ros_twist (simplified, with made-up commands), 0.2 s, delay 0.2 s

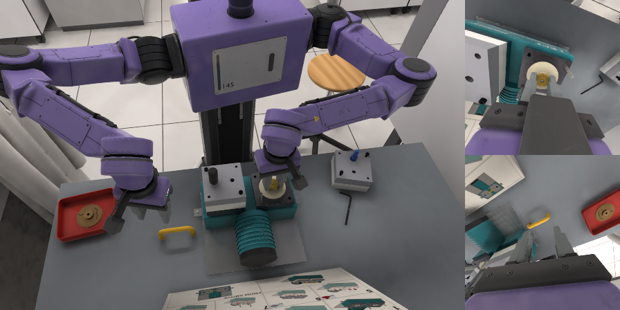R 437 -319 180, 0 0 -100, -44 -90 0, 44. L 409 -30 119, 0 0 -100, 6 100 0, 25. Base. Camera 770 -243 807, -56 17 -81, 30 95 -1

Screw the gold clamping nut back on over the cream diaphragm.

right_twist: {linear: {x: 0.000, y: 0.000, z: 0.000}, angular: {x: 0.00, y: 0.00, z: 0.00}}
right_gripper: {position: 0.044}
left_twist: {linear: {x: 0.000, y: 0.000, z: 0.000}, angular: {x: 0.00, y: 0.00, z: 0.26}}
left_gripper: {position: 0.000}
cmd_vel: {linear: {x: 0.000, y: 0.000}, angular: {z: 0.00}}
